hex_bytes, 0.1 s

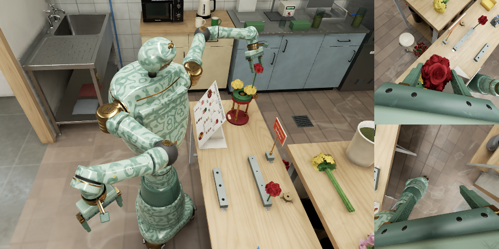R -256 805 393, 0 100 0, -70 0 -72, 110. L 448 840 1362, 29 87 -40, -80 -1 -60, 66. Base. Camera 2118, 1 70 72, 100 -2 0

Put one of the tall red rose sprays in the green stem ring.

8008008008008008000007407627737F37F98066B8800800800
